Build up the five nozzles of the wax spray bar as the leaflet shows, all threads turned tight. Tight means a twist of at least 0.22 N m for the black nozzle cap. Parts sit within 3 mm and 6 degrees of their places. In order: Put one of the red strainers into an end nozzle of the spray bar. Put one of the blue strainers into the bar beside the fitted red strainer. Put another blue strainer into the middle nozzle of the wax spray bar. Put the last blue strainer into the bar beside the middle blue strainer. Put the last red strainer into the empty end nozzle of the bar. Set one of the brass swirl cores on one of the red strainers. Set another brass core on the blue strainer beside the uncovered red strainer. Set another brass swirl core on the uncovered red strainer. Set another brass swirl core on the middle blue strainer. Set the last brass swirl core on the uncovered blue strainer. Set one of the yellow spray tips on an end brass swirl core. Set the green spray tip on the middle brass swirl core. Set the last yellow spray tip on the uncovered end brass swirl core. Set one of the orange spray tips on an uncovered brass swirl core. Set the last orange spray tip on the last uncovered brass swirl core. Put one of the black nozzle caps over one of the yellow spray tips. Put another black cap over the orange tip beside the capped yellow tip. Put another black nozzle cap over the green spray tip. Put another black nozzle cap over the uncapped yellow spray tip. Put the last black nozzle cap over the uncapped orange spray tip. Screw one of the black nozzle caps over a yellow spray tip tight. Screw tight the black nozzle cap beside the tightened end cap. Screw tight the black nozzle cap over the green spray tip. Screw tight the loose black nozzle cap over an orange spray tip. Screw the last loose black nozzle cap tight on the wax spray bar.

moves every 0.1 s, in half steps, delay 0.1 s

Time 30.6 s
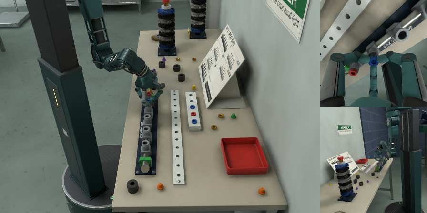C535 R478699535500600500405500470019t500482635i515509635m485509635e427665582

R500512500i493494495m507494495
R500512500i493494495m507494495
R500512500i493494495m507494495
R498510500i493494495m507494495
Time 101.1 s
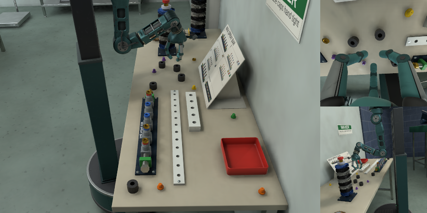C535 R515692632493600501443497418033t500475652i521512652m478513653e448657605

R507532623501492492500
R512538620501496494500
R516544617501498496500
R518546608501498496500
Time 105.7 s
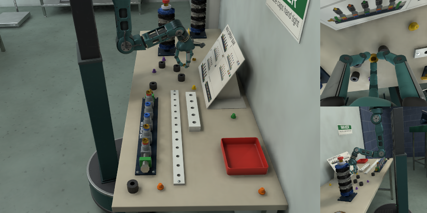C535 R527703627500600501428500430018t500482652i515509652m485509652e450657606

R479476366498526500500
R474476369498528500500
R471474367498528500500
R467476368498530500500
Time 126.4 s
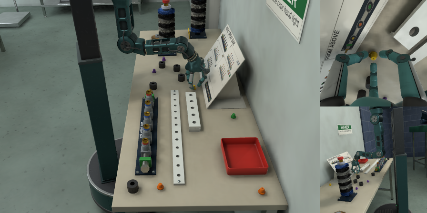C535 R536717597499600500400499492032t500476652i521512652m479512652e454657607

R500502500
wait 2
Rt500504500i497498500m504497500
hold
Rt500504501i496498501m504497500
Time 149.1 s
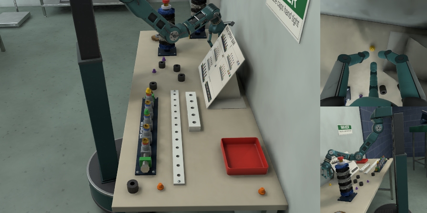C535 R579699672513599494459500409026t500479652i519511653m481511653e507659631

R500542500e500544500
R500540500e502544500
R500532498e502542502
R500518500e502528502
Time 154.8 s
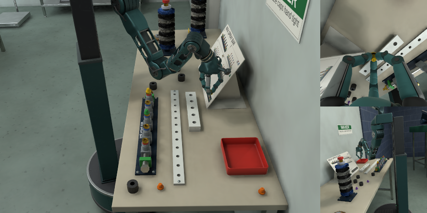C535 R545685531504600495402503483010t500487652i512507652m489507652e493674566

R430496384500510502500
R422496389501512504500
R413494397501512504500
R408492402500512502500
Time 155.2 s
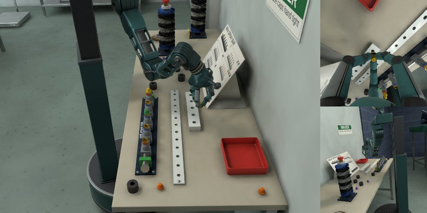C535 R531685507502600497401501490010t500487652i512507652m489507652e486667553

R399490410502514502500
R394488417502514502500m514492491
R390486425500514502500
R385486430500516500500
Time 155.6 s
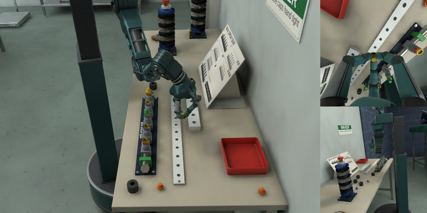C535 R510683489500600499400500499010t500487652i512507652m489507652e476661542

R384488441500516500500
R386492448500516500500
R402502462500514502500
R424516472500512502500
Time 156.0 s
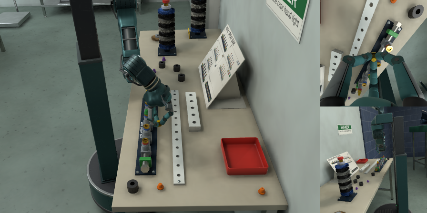C535 R487681476500600499401500510010t500487652i512507652m489507652e463655536

R452524482500508500500
R480526491
R496520499
hold
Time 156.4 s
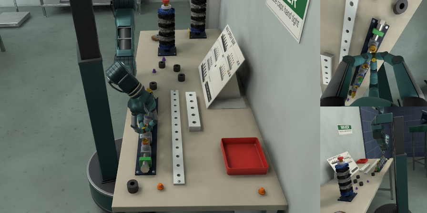C535 R475685472500600500401500517010t500487652i512507652m489507652e457655535

hold
hold
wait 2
R502502500
R502506500
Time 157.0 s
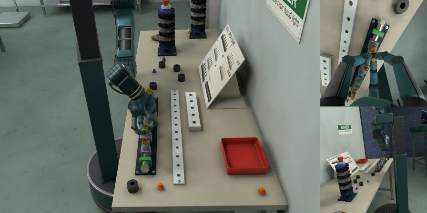C535 R475686472500600500401500516010t500487652i512507652m489507652e457655535

R502510500
R502512500
R502512500
R500512500
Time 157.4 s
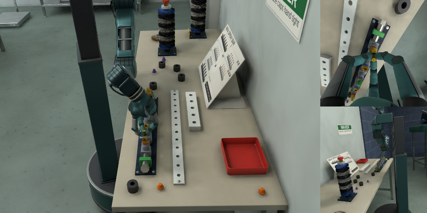C535 R476688472500600500401500516010t500487652i512507652m489507652e457656536

R500512500
R500512500
R500512500
R500512500
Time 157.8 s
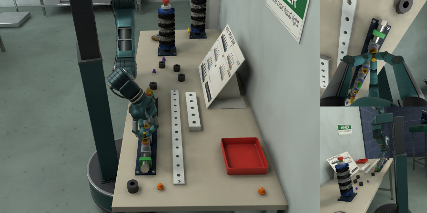C535 R476691472500600500401500516010t500487652i512507652m489507652e457657536

R500512500
R500512500
R500512500
R500508502
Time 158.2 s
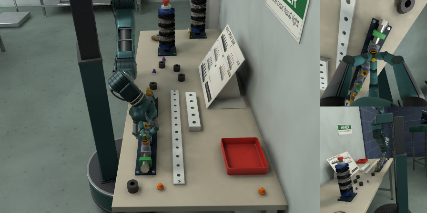C535 R476693472500600500401500516010t500487652i512507652m489507652e457657537

R500504502
hold
hold
hold
hold
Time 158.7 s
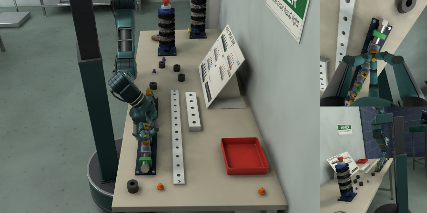C535 R476694472500600500401500516010t500487652i512507652m489507652e457658537

hold
hold
hold
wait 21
Ri486493492m515492490
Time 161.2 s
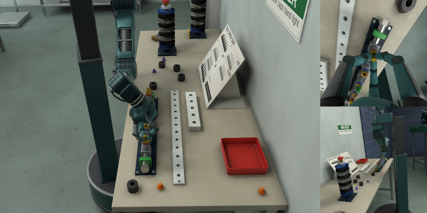C535 R476694472500600500401500516010t500487652i512507652m489507652e457658537

hold
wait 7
R500502500500504500500t500505498i493496497m508496496
R500502500500508500500t500499500i499500500m501500500
Ri501501500m499501500
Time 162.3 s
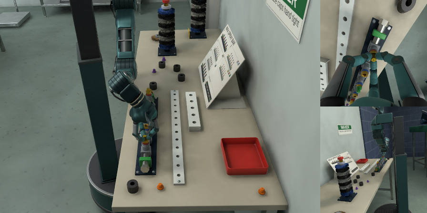C535 R476694472500600500402500518010t500486652i512507652m489507652e457658537

Rt500499500i502501500m498501500
Rt500498500i502501500m498501500
R500498500t500497500i503501500m497501500
R500486500t500494500i506503500m495503500
R502470502i505503500
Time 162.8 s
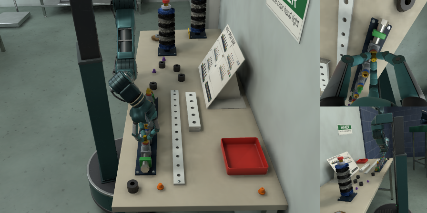C535 R476694472500600500402500520016t500484653i514508652m486508652e457659538

R514454510500498500500i503502500
R532446521500494500500
R562452540500490500500
R587464558502488500500
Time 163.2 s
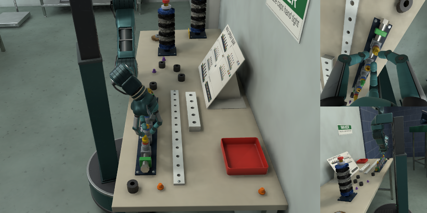C535 R479686474500600500402500518026t500479653i519511652m482510652e459657537

R604478572502486502500
R608484573500484500500
R608490573500484500500
R608492573502486500500
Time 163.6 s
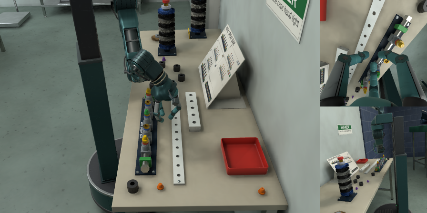C535 R499680487500600499400500509026t500479653i519511652m482510652e470661541

R608492573502486500500
R608492573502486500500
R608492573500484500500
R608492573500484498500
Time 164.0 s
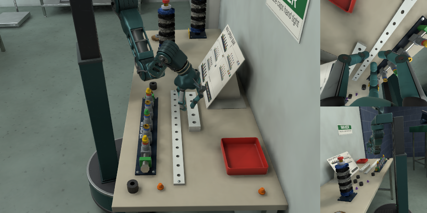C535 R521679501499600500400499498026t500479653i519511652m482510652e483663547

R601496568500486498500
R592502561502488500500
R574512550500490500500
R555518539500492500500
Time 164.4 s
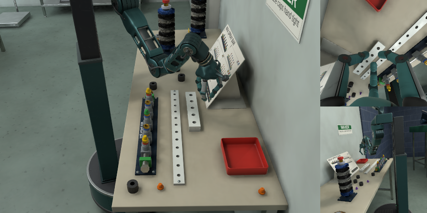C535 R542678515499600500401499488026t500479653i519511652m482510652e495663554

R532522523500494498500
R516520509
R504512501
hold
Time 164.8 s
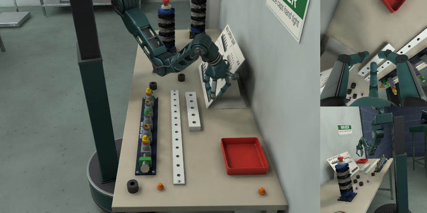C535 R550682521500600500401500484026t500479653i519511652m482510652e498664558

hold
B500500501
B496500508
B490500521
R498500502 B482499537
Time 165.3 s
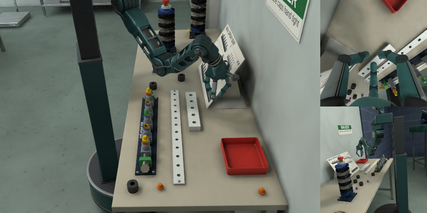C535 R550683521500600500401500483026t500479653i519511652m482510652e498664558

R496498503 B475499551
B469498562
R498498500 B465498570
B462497576
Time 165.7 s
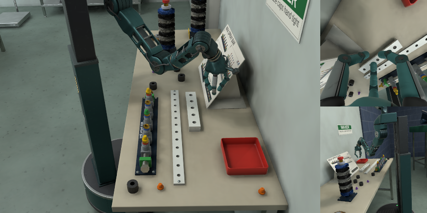C535 R551683535500600500404500470026t500479653i519511652m482510652e494664564

R500500500 B461497577
B462497575
B465498569
B470498561
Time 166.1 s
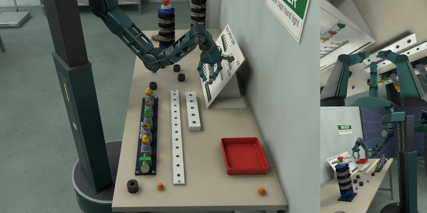C535 R548683556500600500413500450026t500479653i519511652m482510652e486665573

B475499552
B481499539
B488499523
R502500500 B494500508
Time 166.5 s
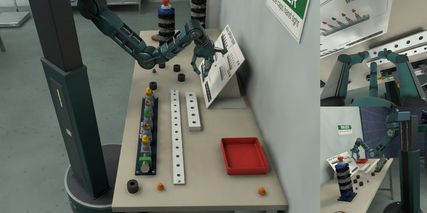C535 R543683570500600500422500438026t500479653i519511652m482510652e480665577

R502500498 B493500494
B485500483
B474500473
R495496493 B463501462
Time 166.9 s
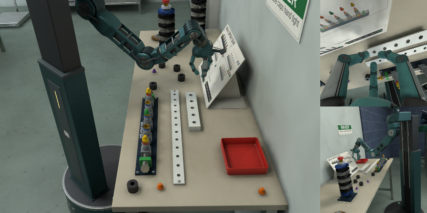C535 R541683568500600499422499438026t500479653i519511652m482510652e477664574

R492496491 B454502452
B446502445
B439503440
B434504434
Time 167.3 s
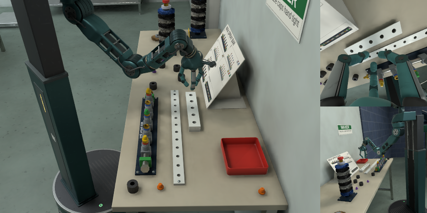C535 R524683538500600500415500448026t500479653i519511652m482510652e462664554

R496498499 B431504429
B428505429
B427505428
B428505428
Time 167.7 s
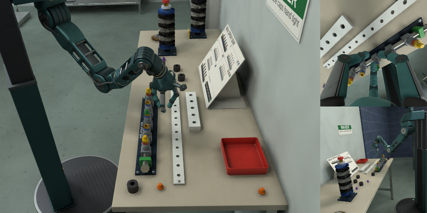C535 R491683498500600500406500465026t500479653i519511652m482510652e433664525

B431505432
B435504435
B440504442
B447503448
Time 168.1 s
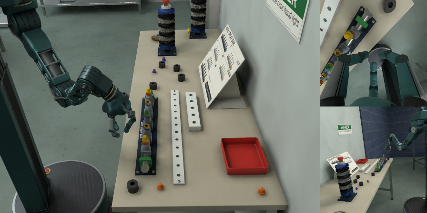C535 R449683465500600500401500485026t500479653i519511652m482510652e398664503

B454503456
R505500503 B464502466
B474501476
R507502503 B484501486
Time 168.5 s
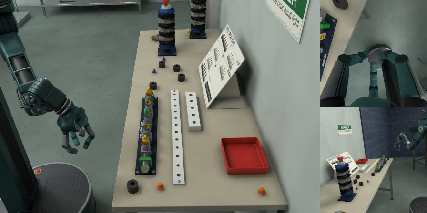C535 R417682447500600500400500498026t500479653i519511652m482510652e372664492

R509502503 B495501494
B505501496
B514501492
B523501485
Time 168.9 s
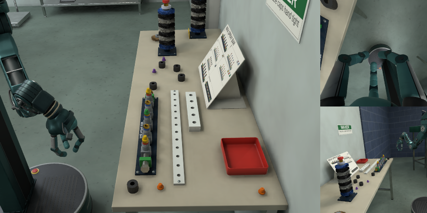C535 R413682445500600500400500500026t500479653i519511652m482510652e368664491

B532500479
B540500474
R502502500 B547499470
B554499467
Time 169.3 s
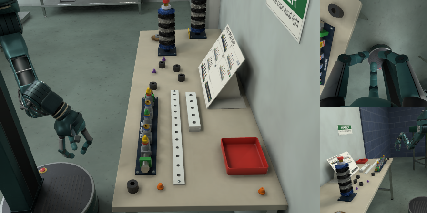C535 R420682442500600500400500504026t500479653i519511652m482510652e377664489

B560498464
B565498462
B569497460
B573497459
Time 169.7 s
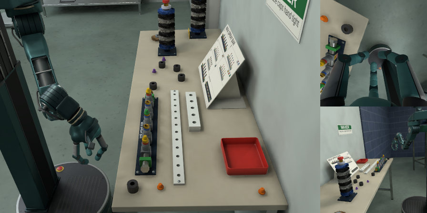C535 R435682434500600500401500513026t500479653i519511652m482510652e396664485

B574497459
R500500498 B575496459
B575496459
B573496462
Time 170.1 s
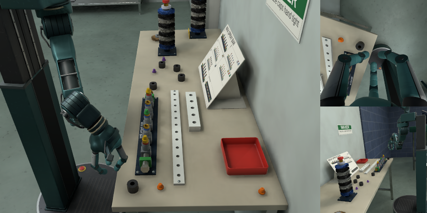C535 R452683421500600500403500524026t500479653i519511652m482510652e419664476

B570497465
B566497466
B563497469
B557498472
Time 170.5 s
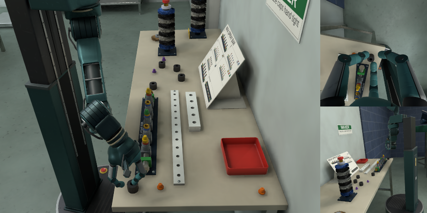C535 R467683407500600500406500535026t500479653i519511652m482510652e440664466

B550498476
B543498479
B536499482
R498498502 B527499489
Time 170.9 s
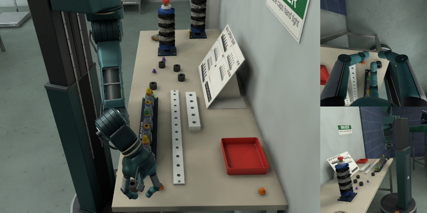C535 R477683396500600500409500542026t500479653i519511652m482510652e454664457

B518499493
B508499496
hold
hold
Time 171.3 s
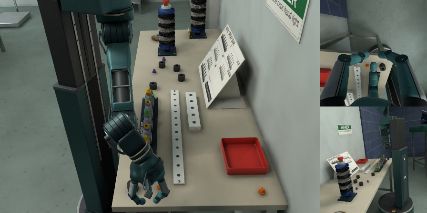C535 R482683392500600500410500544026t500479653i519511652m482510652e461664453

hold
hold
hold
hold
